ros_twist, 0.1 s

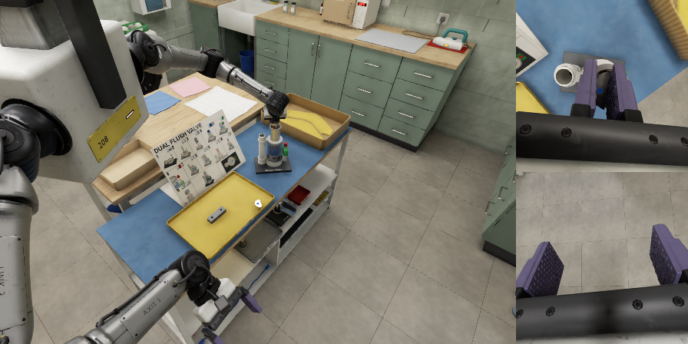R 472 -312 324, 75 -34 -57, -41 -91 0, 94. L 405 590 290, -18 59 -79, 96 29 0, 14. Base. Camera 552 -516 1012, -14 71 -69, 98 19 0

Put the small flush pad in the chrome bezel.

right_twist: {linear: {x: 0.000, y: 0.000, z: 0.000}, angular: {x: 0.00, y: 0.00, z: 0.00}}
right_gripper: {position: 0.094}
left_twist: {linear: {x: 0.000, y: 0.001, z: -0.037}, angular: {x: 0.00, y: 0.00, z: 0.00}}
left_gripper: {position: 0.000}
cmd_vel: {linear: {x: 0.000, y: 0.000}, angular: {z: 0.00}}
